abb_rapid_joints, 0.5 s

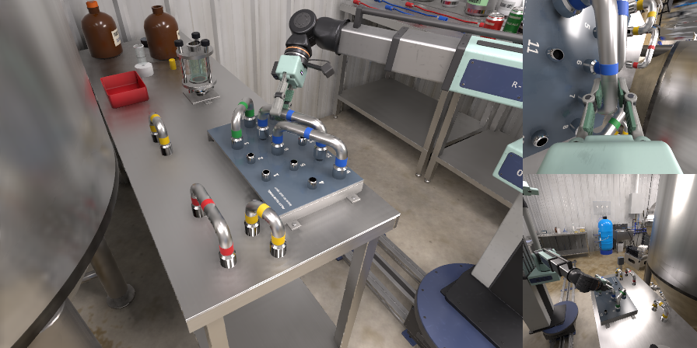R joints 61 93 107 103 50 -98 4, 517 -477 128, 61 47 -64, 58 28 76, 23. Torso joints 550. Base. Camera 910 164 556, -36 -68 -64, -87 48 -2
MoveAbsJ [60.7,92.8,106.6,102.7,50.4,-97.9,4.3], vmax, fine, tool0;
g_MoveTo 23.5;
Set_torso [550.0];
Set_base [0.0,0.0,0.0];

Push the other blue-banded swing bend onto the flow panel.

MoveAbsJ [60.7,91.8,106.5,102.7,50.4,-97.2,3.3], vmax, fine, tool0;
g_MoveTo 33.6;
Set_base [0.0,0.2,0.0];
